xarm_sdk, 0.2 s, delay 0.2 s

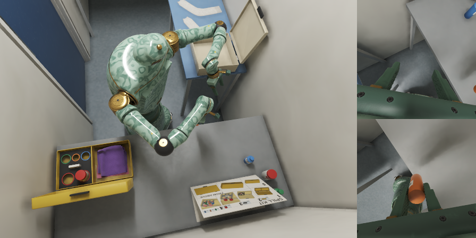R 454 -32 177, 2 1 -100, 37 -93 0, 31. L 468 204 205, 50 1 -87, 0 -100 -1, 70. Base. Camera 507 -517 1304, -13 35 -93, 86 50 7
right.set_servo_cartesian([454.0, -31.8, 177.3, -179.8, -1.1, 21.8])
right.set_gripper_position(237)
left.set_servo_cartesian([467.6, 203.6, 204.6, -179.3, -30.0, -0.1])
left.set_gripper_position(540)
base.move(0.0, 0.0, 0.0)

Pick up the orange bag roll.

right.set_servo_cartesian([421.1, -54.2, 203.2, -180.0, -0.5, 13.3])
right.set_gripper_position(3)
left.set_servo_cartesian([467.6, 203.7, 204.6, -179.3, -30.0, -0.1])
